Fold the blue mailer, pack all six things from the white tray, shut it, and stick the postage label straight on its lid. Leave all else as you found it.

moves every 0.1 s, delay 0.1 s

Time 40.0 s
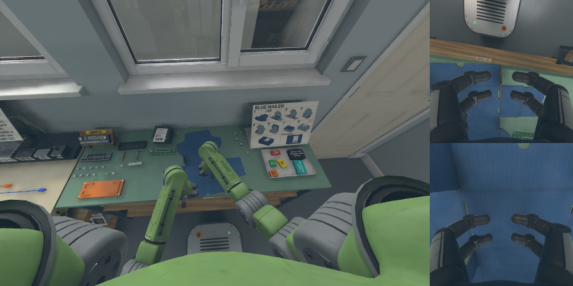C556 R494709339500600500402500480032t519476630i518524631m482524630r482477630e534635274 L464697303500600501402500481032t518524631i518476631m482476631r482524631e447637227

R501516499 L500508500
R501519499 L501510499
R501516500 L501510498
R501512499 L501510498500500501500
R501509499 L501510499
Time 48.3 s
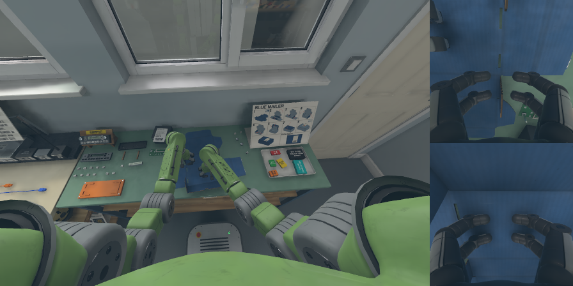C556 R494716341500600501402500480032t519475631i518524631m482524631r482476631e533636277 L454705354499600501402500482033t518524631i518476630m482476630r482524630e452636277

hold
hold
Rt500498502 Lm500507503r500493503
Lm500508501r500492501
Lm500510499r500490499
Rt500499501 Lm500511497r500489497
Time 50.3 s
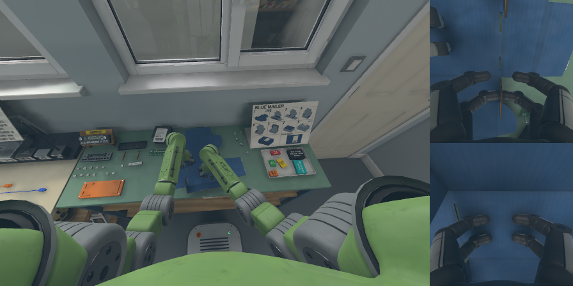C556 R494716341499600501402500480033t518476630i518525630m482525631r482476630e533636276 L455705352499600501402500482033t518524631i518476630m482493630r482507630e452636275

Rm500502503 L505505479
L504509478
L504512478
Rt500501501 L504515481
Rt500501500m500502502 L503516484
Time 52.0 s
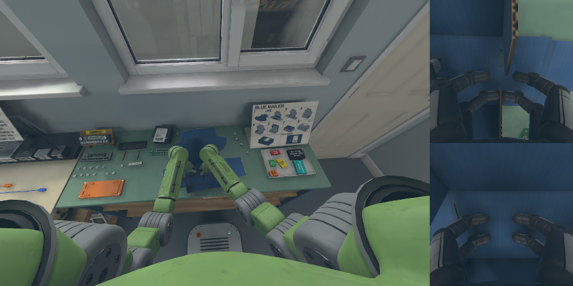C556 R494716340499600500402499480039t519472631i518527631m482527631r482472631e534636276 L458713338499600501402500482033t518524631i518476630m482493630r482507630e452640261

R500481497500502499500t499498500r500491501
R500466492503501500500t499501500i500504500m500498499r500501499
R499457481507499501500i500491497m500496499r500506498
R497460462514497502500i500489496r500507498
R495468446520496504500i500491497m500497499r500505499
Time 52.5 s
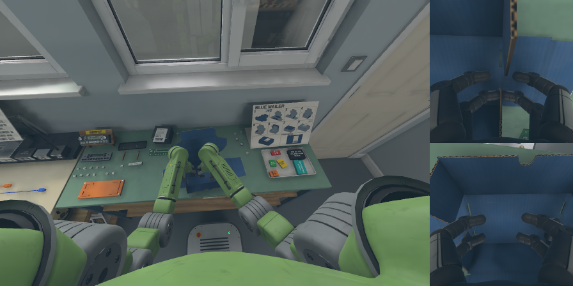C556 R494701335499600507402500481052t518469631i518537633m482532631r482466631e537635269 L458713337499600501402500482033t518524631i518476630m482493630r482507630e452640260

R489484436523496505500
R483497434525496506500
R478509436525496507500i500499500
R476518442524496507500
R478533463516497506500
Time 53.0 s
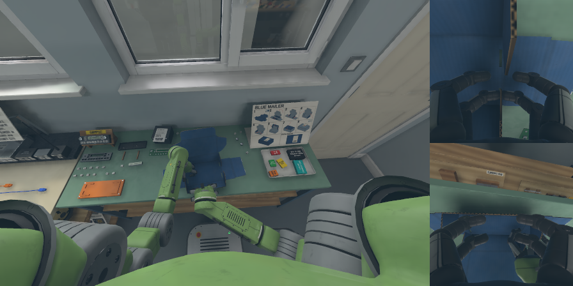C556 R485697305489587547403501475046t518469631i518531631m482530630r482469631e560637244 L458713338499600501402500482033t518524631i518476630m482493630r482507630e452640261

R481544487508499504500
R485537505502502502500
R488522513500504501500
R491507517499507503500
R493499518499508506500
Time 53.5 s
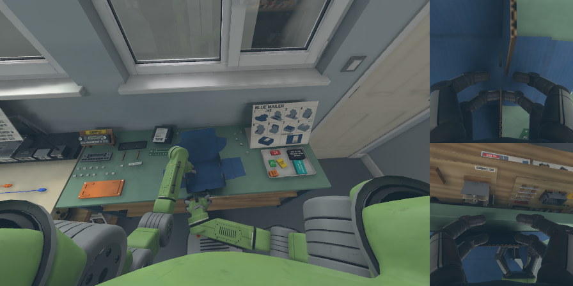C556 R477713303487581557402500478046t518469631i518531631m482530630r482469631e558641248 L458713337499600501402500482033t518524631i518476630m482493630r482507630e452640260

R494495516498509507500
R495495515498509507500
R495496514499509506500
R496498513499509506500
R496498514499508505500
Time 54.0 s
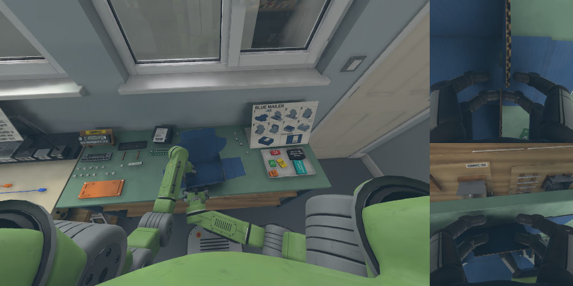C556 R474711311487581557401488494046t518469631i518531631m482530630r482469631e553641249 L458713338499600501402500482033t518524631i518476630m482493630r482507630e452640261

R497498513499506504500
R498498509499504503500m500501501
R499499504
hold
Rm500503502
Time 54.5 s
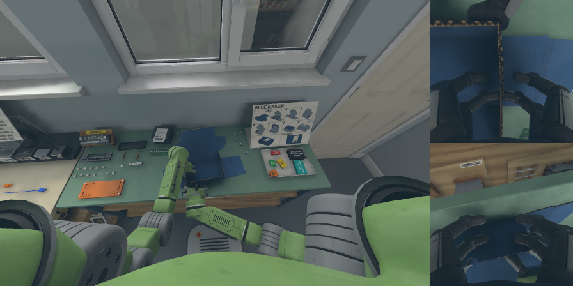C556 R473710315486581557402483501046t518469631i518531631m482529630r482469631e550642249 L458713338499600501402500482033t518524631i518476630m482493630r482507630e452640261

Lt500500507i500507503
Rm500504502 Lt500489507
Lt500489506i500507503
Lt500485502i500507503
Rm500505502 Lt500483499i500507502
Lt500484498i500507502
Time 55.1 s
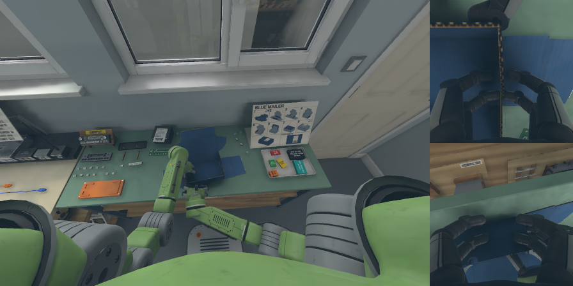C556 R473710315486581557402483501046t518469631i518531631m482529630r482469631e550642249 L458713338499600501402500482013t519513638i518483634m482493630r482507630e452640261

Rm500505502 Li500508502
Rm500505502 Lt500489495
hold
hold
Lt500493495i500511499
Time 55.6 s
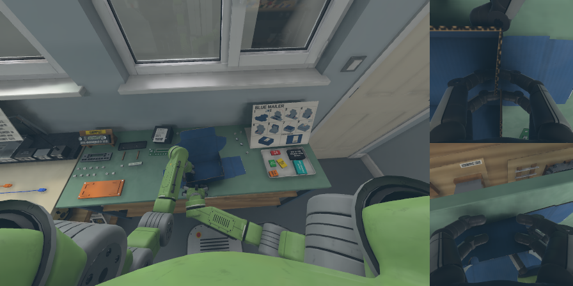C556 R473710315486581557402482501046t518469631i518531631m482530631r482469631e550642249 L458713338499600501402500482000t519500639i518486639m482493630r482507630e452640261

R501498497500499499500 L500503497498500499500t500492493
R504496490501495497500m500504501 L500504496496500499500t500491493
R510492486500492496500m500502500 L501506496494500499500t500489492
R520488487497490495500m500498499 L501507497493500499500t500488491i500511496
R532483492492490494500m500497499 L501509497492500499500t500487491
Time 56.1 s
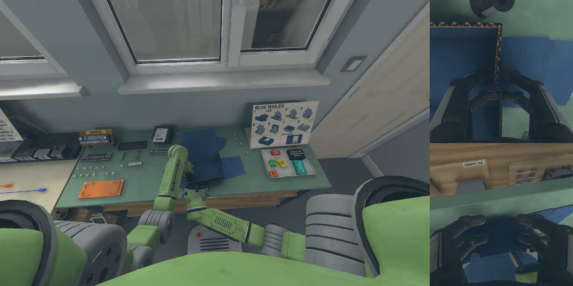C556 R475709312486581557401486495046t518469631i518531631m482534632r482469631e554641248 L458713337501600497402500482000t518500638i518486642m482493630r482507630e452640263

R546478498487489493500m500497499 L500510497491500499500
R556476504484489494500 L500511497492500499500t500497500
R561481512483491496500 L500511497t501494497
R562488519484494498500 Lt501491493
R562495524485497499500 Lt501489492
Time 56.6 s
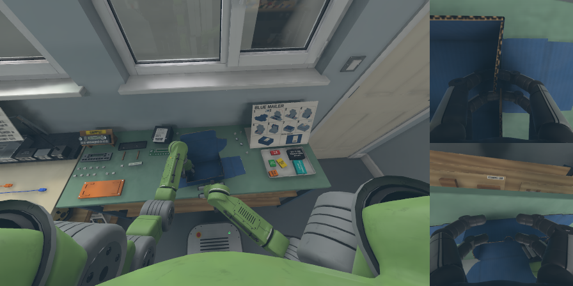C556 R498699312484593534403491479046t518469631i518531631m482531631r482469631e563635237 L458714338503599487402500482000t518500638i518486640m482493629r482507629e452638271

R562499528485498500500 Lt501488491
R562501530485499500500 L499510496t500486490
R558504535486499500500
R548511544488500499500
R537518553491500499500
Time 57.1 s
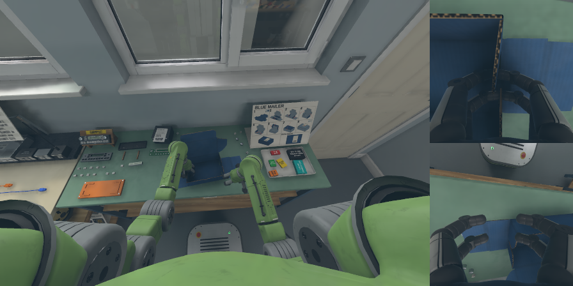C556 R530698324481598509404484478046t518469631i518531631m482531631r482469631e550635243 L458714338503599487402501482000t519498636i518485640m482493629r482507629e452638271

R525522558493500498500
R517523556495501498500
R512519548497501498500
R508514533
R504507517500500498500
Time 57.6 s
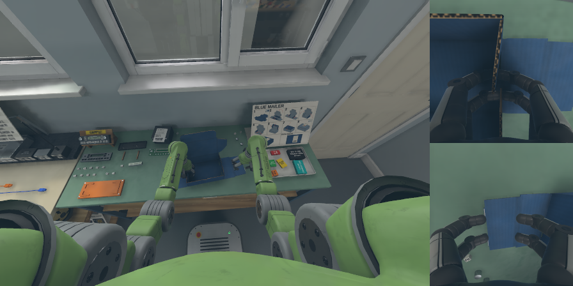C556 R543709350482598496404481480046t518469631i518531631m482531631r482469631e550635276 L458714337503599487402500482000t518498636i518485640m482493629r482507629e452638270

hold
hold
R499499500
hold
R499500501
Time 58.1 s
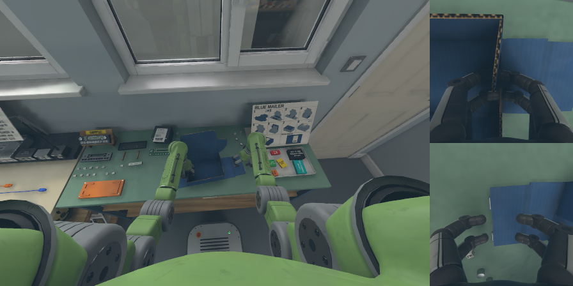C556 R544710354483598496404483480046t518469631i518531631m482531631r482469631e551634281 L458714338503599487402500482000t518498636i518485639m482493629r482507629e452638271

R499500501
hold
hold
R498506501 L500511497497500500500
R498513501 L500513497
R498514501
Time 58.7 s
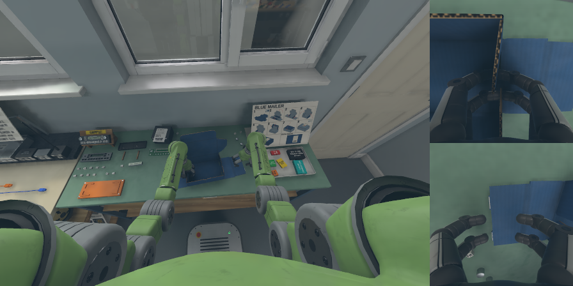C556 R544711355483599496404483480046t518469631i518531631m482531631r482469631e551634282 L458714338503599486402500482000t518498636i518485639m482493629r482507629e452638272

R498511501 Lt500498501
R498507501 Lt500495499
R498505500 Lt500492496
R496503499 Lt500488491
R493502499 Lt500486491
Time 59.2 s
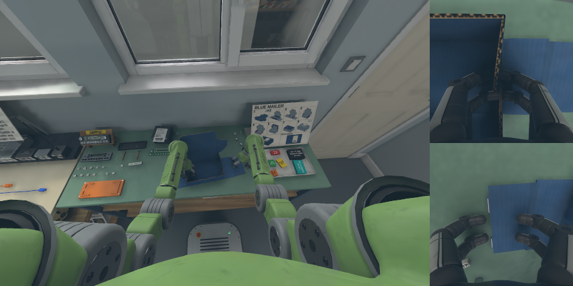C556 R543716355483599496404483480045t518469631i518531631m482531631r482470631e550635283 L458715338503599485402501482000t518500638i518487639m482493629r482507629e452638273

R491502498 Lt500485490
R491502498
R493500499
R495500499i500499500m500499500
R497499499t500504499i500495498m500495498r500507498
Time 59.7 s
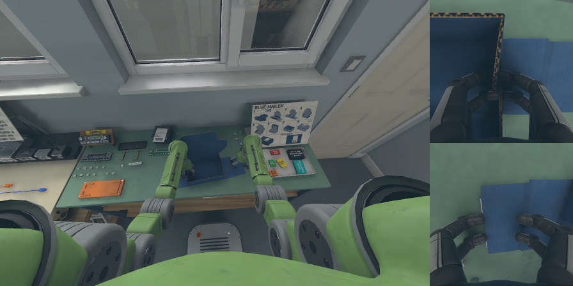C556 R540715355484599497403484480048t518467631i518531631m482531631r482467631e549635283 L458715338503599485402501482000t518499637i518486638m482493629r482507629e452638273

R497497499t500505499i500494498m500494498r500508498
R497494500499500502500
R496492500499500505500t500505498
R494489499498500507500
R493488499498500509500
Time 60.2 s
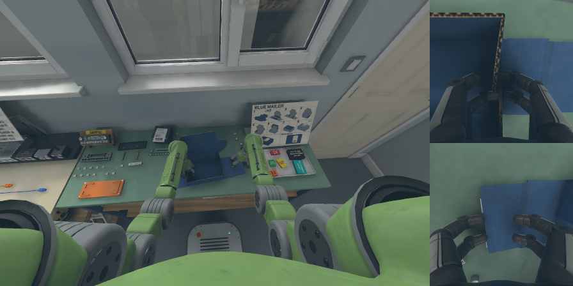C556 R540713354481598496404481480042t518467631i518525629m482525629r482468631e550634282 L457715338503599485402500482000t518499637i518486638m482493629r482507629e451638272

R492490498498499509500t500504499
R492493498498499508500t500503499i500501500m500501500r500505499
R493497499i500502501m500502501
R494500499499500503500t500503500i500503501m500503501r500504500
hold
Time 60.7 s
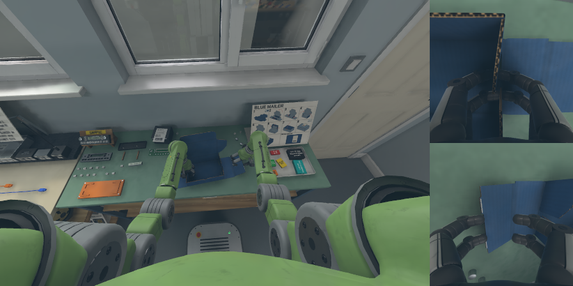C556 R539708354470595494407469480043t518467631i518526629m482526629r482467630e551633283 L457715338503599485402500482000t518499637i518486638m482493629r482507629e451638272

hold
R491494498t500505499i500499500m500499500r500507499
R487487497499500502500i500498499m500498499r500508498
R483483496t500506498i500497499m500497499
R483485496t500505499
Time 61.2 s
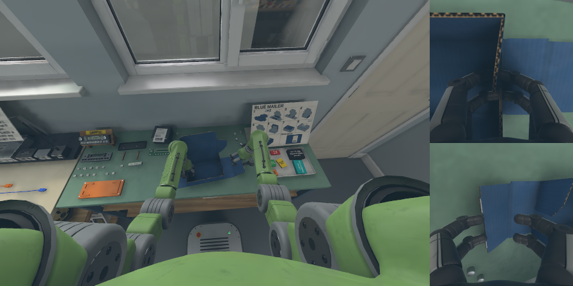C556 R537705354468595494407468481044t518467631i518527630m482527630r482467631e551632282 L457715338503599485402500482000t518499637i518486638m482493629r482507629e451638272

R492487498500499499500i500499500m500500501
R504489501500499495500i500502500m500502500r500502500
R516499505501500492500t500499501i500505502m500505502r500497502
R521513506502500490500m500505501
R514514504r500497501
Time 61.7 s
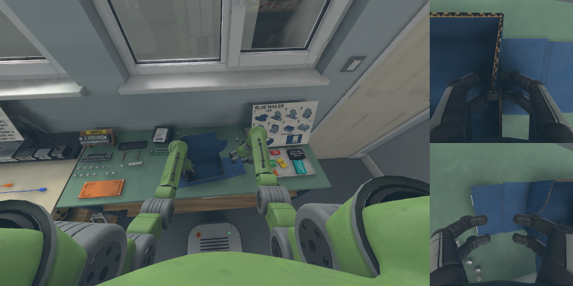C556 R537699354474596494406473480040t518471630i518527629m482527630r482473630e551631281 L458715338504599485402501482000t518498637i518485638m482493629r482507629e452638273

Rt500499500
R500500501i500501500
L499500500500500500500
R499500501
Lt500499500
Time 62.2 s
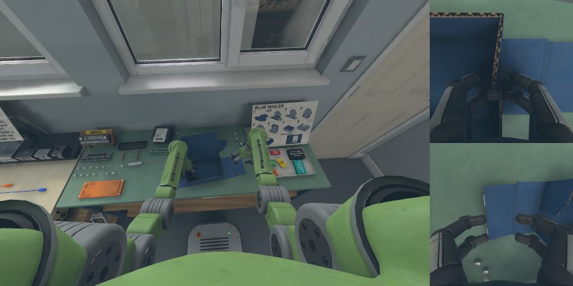C556 R541702354479598496404479479044t518470631i518530631m482531630r482470631e551632281 L458714338504599485402501482000t518498637i518484640m482493629r482507629e452638272

Lt500498499i500515496
Lt501496496
Lt501494494
R502506499500500499500 L498507497t500492494
R506520500501500497500 L497513494498500501500t500490493
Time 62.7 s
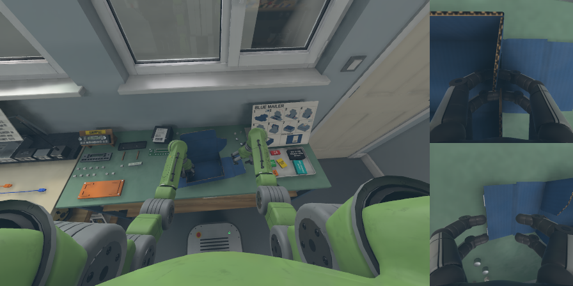C556 R541702354479598496404479480045t518470631i518530631m482531630r482470631e550632280 L458714338504599485402501482000t519500638i518486641m482493629r482507629e452637271

R508525500501501496500 L497517493497500501500
R505517500 L497516493t500496500
L496515493t499493497
Lt499489495
Lt499485490
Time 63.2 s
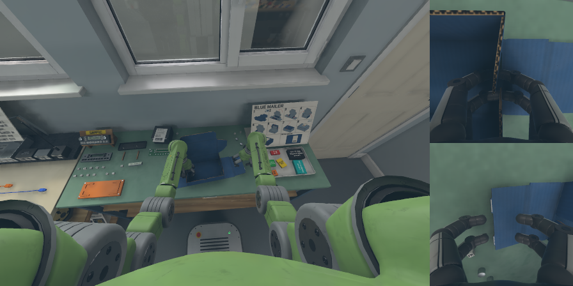C556 R543710355483598496404482480045t518470631i518530631m482531630r482470631e550634282 L457715338504599484402501482000t518500637i518486638m482493629r482507629e451637273

Lt500485489
Lt500485489
R497500500
L498514493
hold
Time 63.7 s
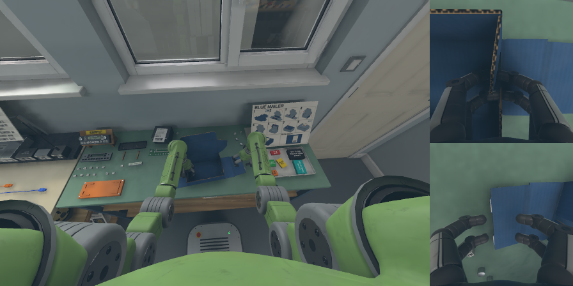C556 R544710355483598497404483480045t518470631i518530631m482531630r482470631e550634281 L457715338504599484402501482000t518497636i518484638m482493629r482507629e451637273

hold
R497510500
R496520499
R494518498500501500500
R492510499
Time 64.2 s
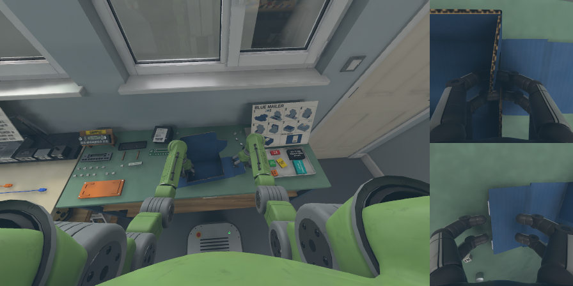C556 R543714354483598496404482480045t518470631i518530631m482531630r482470631e550634282 L457715338504599484402501482000t518497636i518484638m482493629r482507629e451637273

R490503499500500502500
R490501498499500504500
R491499498498500506500
R493497498498500507500
R496497499
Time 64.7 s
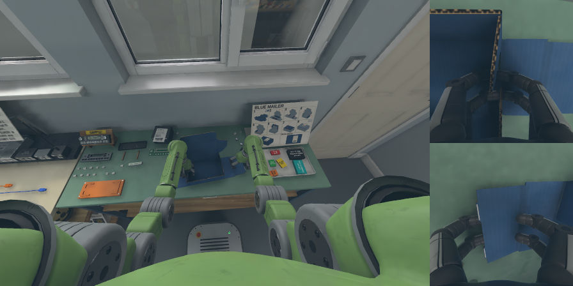C556 R539715354479598496404478481044t518470630i518530631m482531630r482470630e550634282 L457715338504599484402501482000t518497636i518484638m482493629r482507629e451637273

hold
hold
hold
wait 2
R499501500
hold
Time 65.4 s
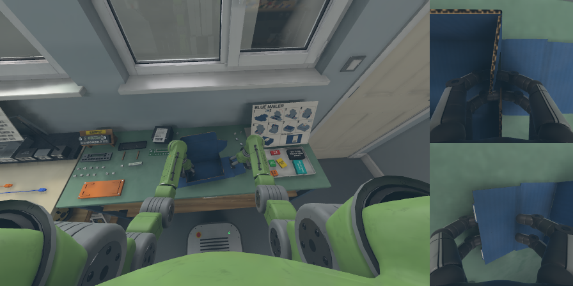C556 R538715353475597495405474481045t518469631i518530631m482531630r482470631e550634282 L457715338504599484402501482000t518497636i518484638m482493629r482507629e451637273

hold
hold
R484495499499500505500
R471489497498500509500
R472486496
R481485497
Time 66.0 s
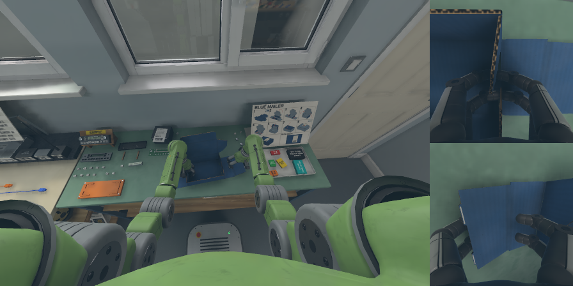C556 R534713353470595494407470481045t518469631i518530631m482531630r482470631e550634282 L457715338504599484402501482000t518497636i518484638m482493629r482507629e451637273

R485482498500500501500
R486478498
R482477497
R479477496t501502500
R474480495r500502499
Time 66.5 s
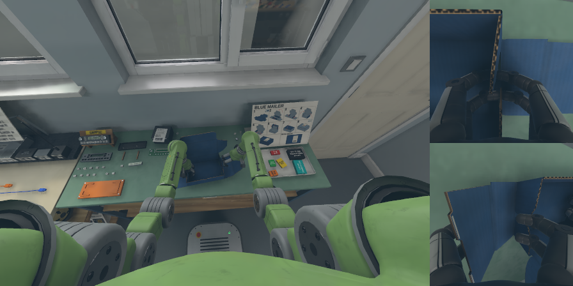C556 R524703351467594494408466482046t518468631i518530631m482531630r482468631e547632279 L457715338504599484402501482000t518497636i518484638m482493629r482507629e451637273

R471482495
R469486494
R468489494t500501499r500502500
R468493494r500501500
R468496495r500500501
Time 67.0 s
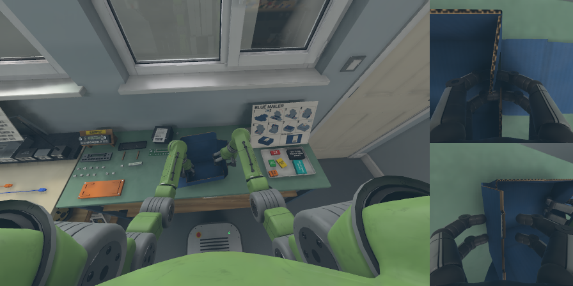C556 R510694348467594494408466482045t519469631i518530631m482531630r482470630e544630277 L457715338504599484402501482000t518497636i518484638m482493629r482507629e451637273

R470500495
R475500496r500501500
R496494502t499501500
R521484510t499500501r500503500
R540482516
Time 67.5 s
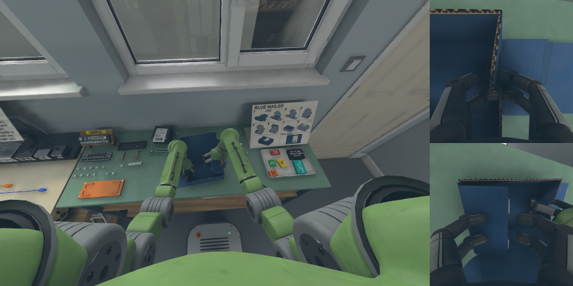C556 R499692346467594494408466482044t519470630i518530631m482531630r482469630e541630277 L457715338504599484402501482000t518497636i518484638m482493629r482507629e451637273

R548486519t500499501
R551492520
R552497520r500499500
R553502519
R552506518
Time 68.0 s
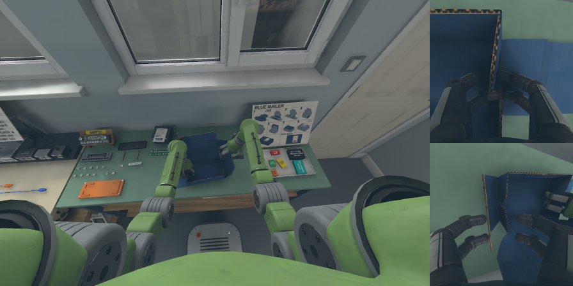C556 R523685355466594493408465481045t518470631i518530631m482531630r482470630e547626283 L457715338504599484402501482000t518496636i518484638m482493629r482507629e451637273

R549517516
R542527513
R522533507
R503531502
R495520499
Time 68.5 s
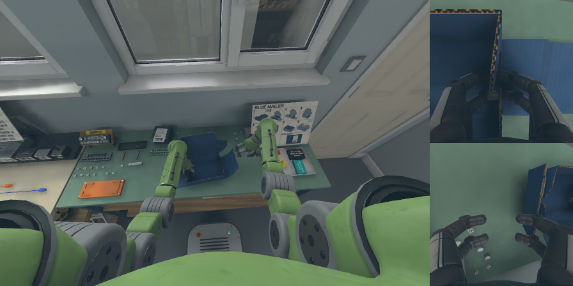C556 R545695362465594493408465482045t518469631i518530631m482531630r482469630e555626291 L457715338504599484402501482000t518497636i518484638m482493629r482507629e451637273

hold
hold
hold
R484500498
R470498496
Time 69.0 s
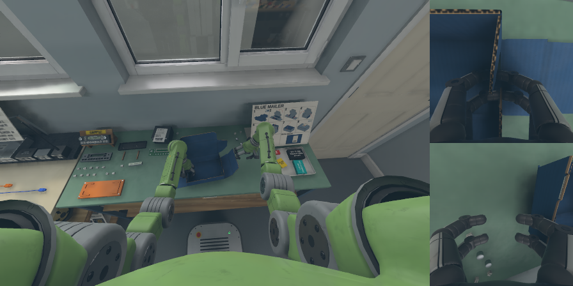C556 R544700362466594493408466482045t518469631i518530631m482531630r482469630e555628291 L457715338504599484402501482000t518496636i518484638m482493629r482507629e451637273

R463492494
R463487493
R462487492
R461490492e488502492
R459496492e488503493
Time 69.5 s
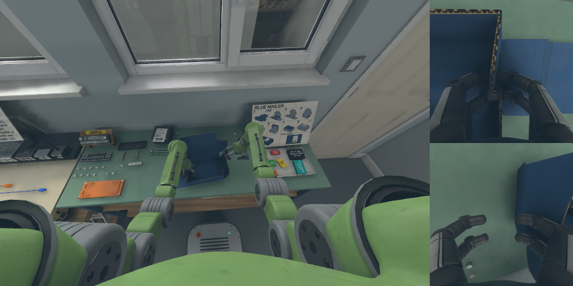C556 R527696359467594494408466482045t518469631i518530631m482531630r482469630e549628286 L457715338504599484402501482000t518496636i518484638m482493629r482507629e451637273

R459502492e488503495
R464507493500500499500e489502496
R471510495501500497500e490503497
R480513496501500495500e491504499 Le501503498
R487517497501500495500m500500501
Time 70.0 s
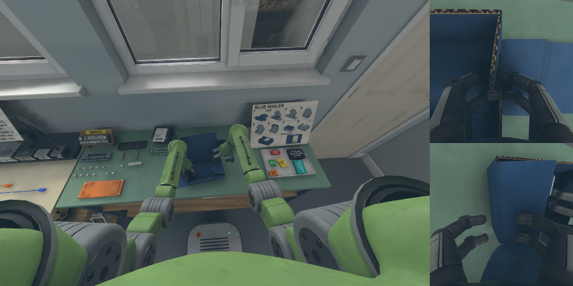C556 R509696355469595494407468481043t518469631i518529630m482530630r482469630e543629284 L457714338504599484402501482000t518496636i518484638m482493629r482507629e451637273

R493519499501500495500i500502501
R496519500501500495500
R498512500i500502501m500501501
hold
hold
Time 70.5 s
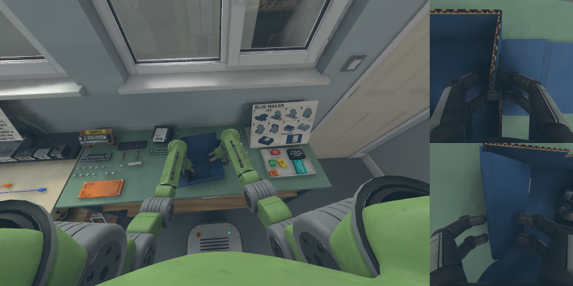C556 R506704354476597495405476481045t518469631i518531631m482530630r482469630e540631284 L457714338504599484402501482000t518496636i518484638m482493629r482507629e452637273

Ri500499500
R499502500501500499500t500504499i500497499r500503500 Lt501500500
R499505499506500497500t500506500i500495500r500505500 Lt501498498i500509500m500508496r500492496
R499508498512500495500i500499500 Lt501497496
R500508497517501494500t500499500r500505500 Lt501494495
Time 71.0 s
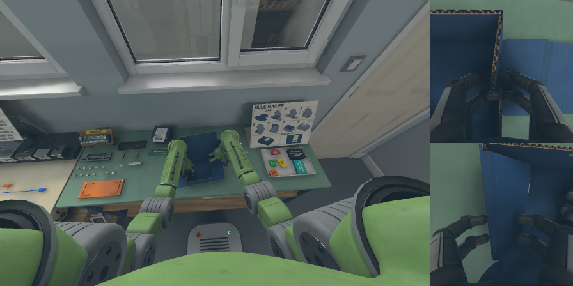C556 R506705354478597499404478480041t518472631i518530631m482531631r482471630e540632282 L457714338504599484402501482000t519499636i518485638m482493629r482507629e451637273

R501508497519502494500i500499500m500499499r500501500 Lt500491494
R503507497519502494500t500503498i500491497m500492497r500506498 Lt500488492
R504507498519502494500t500503499i500493498m500493498r500504498
R505507498520503496500t500503499i500493498r500504498
R505505497521502498500t500502500m500497500r500503500
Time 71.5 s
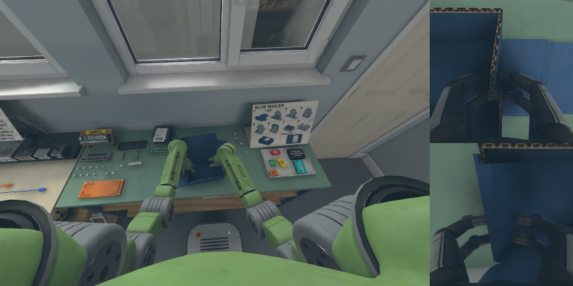C556 R508708354488595529402494479035t518475630i518526629m482525629r482477629e543638266 L458714338504599484402501482000t519497634i518484637m482493629r482507629e452637273

R505503497521501501500t500502500i500496500
R504502497520500503500t500502500i500496500m500498500r500503500
R503502496520500503500t500503499i500494499m500496499r500504499
R503502496519500503500t500504499i500493499m500495499r500505499
R503502497515500503500t500504499i500491498m500495499r500505499
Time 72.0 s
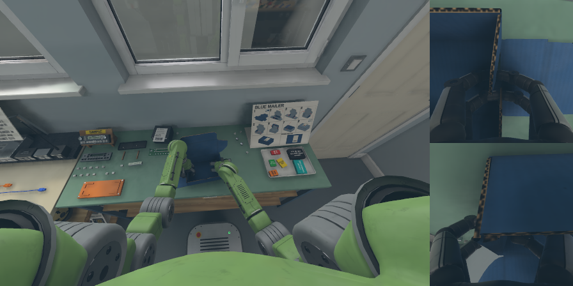C556 R510709354488579560402500481030t518478629i518524629m482522629r482481629e550641249 L457714338504599484402501482000t519497634i518483637m482493629r482507629e452637273

R503503498509499501500i500490498m500496499r500504499
R502503500504499500500t500504499i500489496m500495498r500505498
R502504500i500488496r500505497
R503505500t500503499i500487496m500496499r500506497
Ri500486496m500497499r500507497
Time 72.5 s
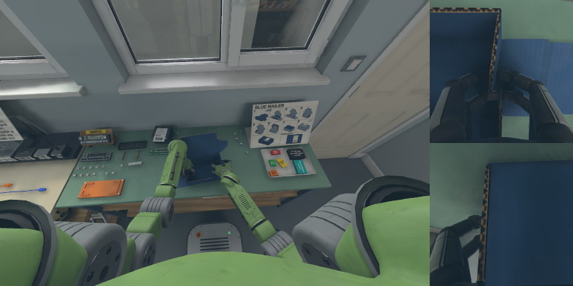C556 R510708353485569570402499480023t518484628i518523629m482515627r482484628e553642244 L458715338504599484402501482000t519497634i518483637m482493629r482507629e452637273

R503507500t500503499i500486495m500496498r500508496
R503509500i500485495m500496498
R503511500500500498500i500485495m500495498r500509496
R503513500t500504498i500484494r500510495
R503515500m500494498
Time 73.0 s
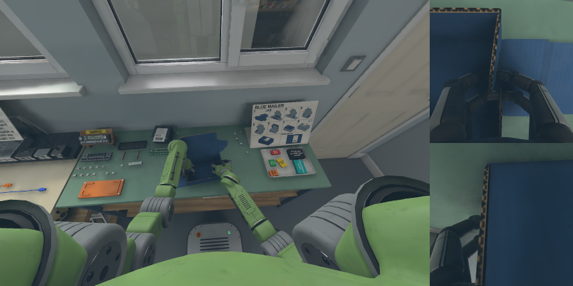C556 R510708354485569571402498480022t518484628i518522629m482514626r482485628e553642244 L458715339504599484402501482000t519497634i518483637m482493629r482507629e452637274

R503516500t500505498i500483494m500493497r500511494
Ri500482493m500492497r500512494
R504516499t500506498i500481493r500513494
Rt500507497i500481492m500491496r500514493
Ri500480492m500490496r500515493
R504515499i500479491m500489495r500515492 Lt499500503
R504512499t500508497r500516492 Lt499498502
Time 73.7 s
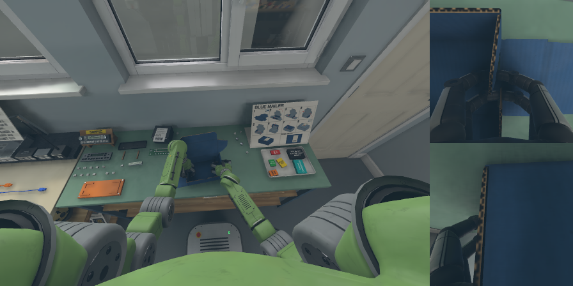C556 R510709354485568571402498481022t518484627i518522628m482514626r482484628e552642245 L457715339504599484402501482000t519497634i518483637m482493629r482507629e452637274

R504509499t500509496i500478490m500488494r500517491 Lt499496501
Ri500477490m500487494 Lt500493497
R503509499t500509495i500477489m500487493r500518490 Lt500491493
Lt501492493
Rt500509495i500479489m500487493r500518489
